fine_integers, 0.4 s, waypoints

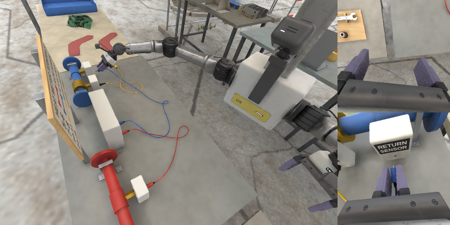R 505 -834 76, 79 -19 -59, -24 -97 0, 13. L 479 256 288, 37 -17 -91, -49 -87 -3, 94. Base. Camera 847 81 710, -50 -42 -76, -72 69 8
50492,-83406,7552,26910,-3246,13675,1350,47882,25650,28798,29000,-7726,6249,9400,0,0,0

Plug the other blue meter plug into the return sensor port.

50930,-83945,7649,26865,-3350,13658,50,47911,25669,28787,28999,-7725,6253,9400,7,-1,1
